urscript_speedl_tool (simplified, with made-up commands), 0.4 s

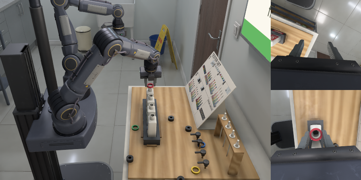R 80 725 1208, 3 95 32, 100 -4 4, 36. L -101 613 1445, 0 100 0, -31 0 95, 67. Base. Camera 907, 0 53 85, 100 0 0

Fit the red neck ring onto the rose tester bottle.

right: speedl(in_tool([0.001, 0.002, 0.009, 0.01, -0.02, 0.00]), a=5)
right: rq_move(199)
left: speedl(in_tool([0.000, 0.000, 0.000, 0.00, 0.00, 0.00]), a=5)
left: rq_move(99)
set_base([0.000, 0.000, 0.000])
